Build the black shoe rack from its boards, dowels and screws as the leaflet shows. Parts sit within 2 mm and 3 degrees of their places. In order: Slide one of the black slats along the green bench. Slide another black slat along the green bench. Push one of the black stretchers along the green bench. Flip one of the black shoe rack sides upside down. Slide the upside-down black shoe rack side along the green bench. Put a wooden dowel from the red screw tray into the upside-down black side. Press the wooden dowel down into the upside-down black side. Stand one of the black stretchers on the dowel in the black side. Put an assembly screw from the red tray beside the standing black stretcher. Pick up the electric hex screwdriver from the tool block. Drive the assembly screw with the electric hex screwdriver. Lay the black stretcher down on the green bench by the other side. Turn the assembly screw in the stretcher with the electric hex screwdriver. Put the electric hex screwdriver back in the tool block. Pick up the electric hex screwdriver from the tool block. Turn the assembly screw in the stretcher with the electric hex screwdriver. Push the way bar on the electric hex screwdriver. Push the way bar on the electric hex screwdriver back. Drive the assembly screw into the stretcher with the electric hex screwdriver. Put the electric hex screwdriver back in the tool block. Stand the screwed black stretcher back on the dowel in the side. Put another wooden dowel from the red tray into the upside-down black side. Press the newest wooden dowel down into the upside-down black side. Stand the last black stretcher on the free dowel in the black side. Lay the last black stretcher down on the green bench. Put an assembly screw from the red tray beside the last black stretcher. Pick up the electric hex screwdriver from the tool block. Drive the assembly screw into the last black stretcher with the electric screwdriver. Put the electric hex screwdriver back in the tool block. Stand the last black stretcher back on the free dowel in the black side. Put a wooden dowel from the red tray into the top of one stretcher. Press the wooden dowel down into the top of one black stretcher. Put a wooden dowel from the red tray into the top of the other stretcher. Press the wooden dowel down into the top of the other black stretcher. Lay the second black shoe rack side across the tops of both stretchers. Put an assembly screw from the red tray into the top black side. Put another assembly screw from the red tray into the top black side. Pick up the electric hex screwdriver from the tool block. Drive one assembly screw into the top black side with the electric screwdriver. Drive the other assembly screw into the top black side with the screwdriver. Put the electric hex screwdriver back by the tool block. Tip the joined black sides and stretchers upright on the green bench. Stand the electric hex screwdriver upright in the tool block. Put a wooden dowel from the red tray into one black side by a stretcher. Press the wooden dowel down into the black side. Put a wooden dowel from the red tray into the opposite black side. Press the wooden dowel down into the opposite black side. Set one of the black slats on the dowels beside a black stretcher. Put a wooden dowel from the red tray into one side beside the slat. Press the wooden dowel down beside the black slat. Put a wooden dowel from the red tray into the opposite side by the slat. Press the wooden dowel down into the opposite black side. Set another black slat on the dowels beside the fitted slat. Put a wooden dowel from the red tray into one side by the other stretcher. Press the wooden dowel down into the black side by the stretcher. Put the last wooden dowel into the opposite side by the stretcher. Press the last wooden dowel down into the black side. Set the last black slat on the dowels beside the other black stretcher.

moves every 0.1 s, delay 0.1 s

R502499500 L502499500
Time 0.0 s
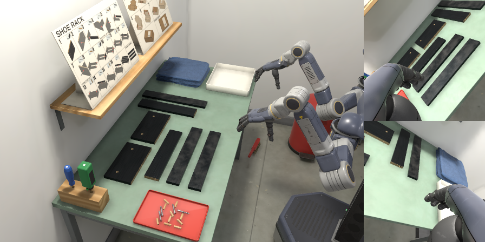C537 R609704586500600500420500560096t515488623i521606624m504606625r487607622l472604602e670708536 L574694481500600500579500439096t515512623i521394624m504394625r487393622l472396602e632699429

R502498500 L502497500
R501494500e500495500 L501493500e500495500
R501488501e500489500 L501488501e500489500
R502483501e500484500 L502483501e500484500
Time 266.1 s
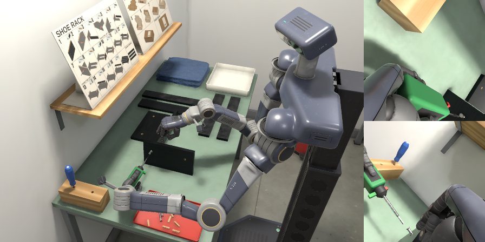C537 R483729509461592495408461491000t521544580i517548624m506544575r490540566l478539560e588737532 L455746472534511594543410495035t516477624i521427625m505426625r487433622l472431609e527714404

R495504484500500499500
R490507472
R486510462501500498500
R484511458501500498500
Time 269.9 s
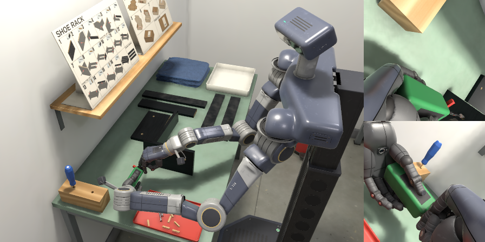C537 R465748482466594496406466490000t521544580i517547624m506544575r490540566l478539560e574730523 L454746472533511594543410495035t516477624i521427625m505426625r487433622l472431609e527714404

Ri500500501
Ri499503501
Ri500499499
Ri500500499
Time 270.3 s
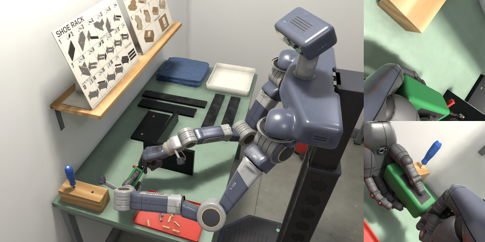C537 R465748482466594496406466490000t521544580i517547624m506544575r490540566l478539560e574730523 L454746472533511594543410495035t516477624i521427625m505426625r487433622l472431609e527714404

R502499501i500501500
R505497500
R507494499i500502501
R508488499
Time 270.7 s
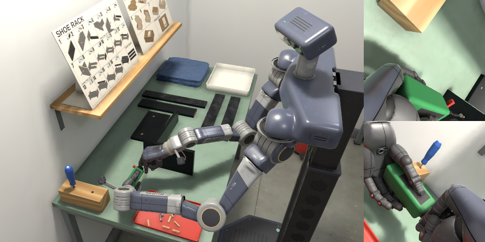C537 R465748482466594496406466490000t521544580i518545624m506544575r490540566l478539560e574731523 L455746472533511594543410495035t516477624i521427625m505426625r487433622l472431609e527714404

R509482501
R509472505i499502500
R509464511 L501498501500500501500
R511462521 L501498501502500504500
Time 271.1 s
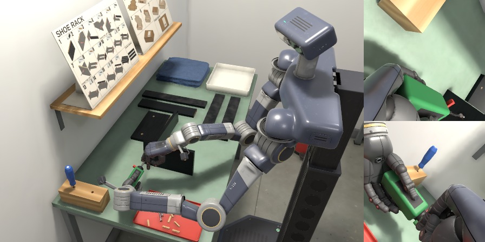C537 R469740483466594496406466490000t521544580i518547624m506544575r490540566l478539560e574731523 L455746472533511594543410495035t516477624i521427625m505426625r487433622l472431609e527714404

R513465530i500502501 L502499500503501509500
R515474539i500502501 L502499500504501513500
R516482545 L502499501505501515500
R516487547 L501498501506501517500
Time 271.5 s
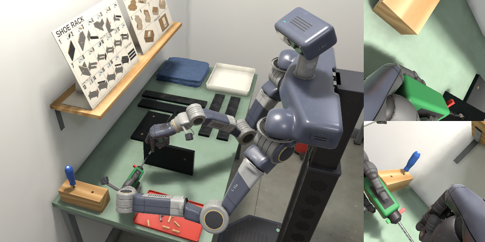C537 R474725495466594496407466490000t521544580i518547624m506544575r490540566l478539560e574731526 L454746472533511594553416491035t516477624i521427625m505426625r487433622l472431609e530717404

R515488546 L501498500506501517500
R514489544 L501499500506502517500e509508502
R513489540 L501499500506502517500
R511491531 L501499500505501516500
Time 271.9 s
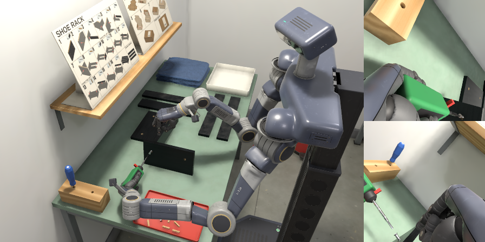C537 R480720515466594496407466490000t521544580i518548625m506544575r490540566l478539560e578733532 L454746472533511594573434482035t516477624i521427625m505426625r487433622l472431609e535722405

R508494522 L502499501505501516500
R505497511 L502499501506502517500
R502498504 L501499501506502517500
L501499501506501516500
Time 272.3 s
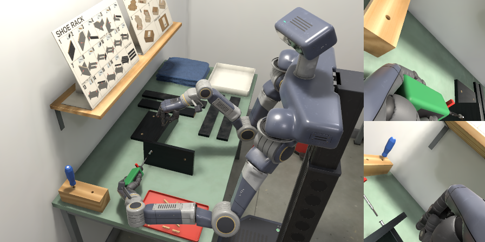C537 R483717525466594496406466490000t521544580i518548625m506544575r490540566l478539560e578734535 L454746472532511594586456476035t516477624i521427625m505426625r487433622l472431609e539725408

L501499500505501515500
R502500500500500501500 L502498500504501513500
L502498501503501510500
L502499501502501505500
